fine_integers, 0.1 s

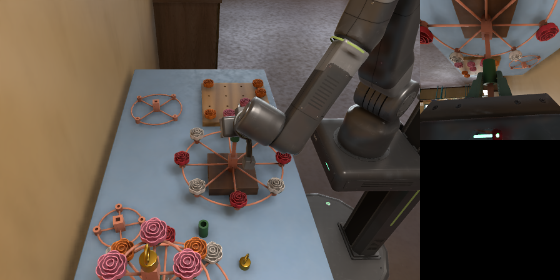R 466 50 197, 7 -71 -71, 99 10 0, 25. Base. Camera 571 662 727, -4 -73 -68, -100 4 2
46606,5016,19740,16545,18320,-6851,2482,0,0,0

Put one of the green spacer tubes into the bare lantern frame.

46592,5114,15385,16556,18352,-6791,1887,-6,-20,0
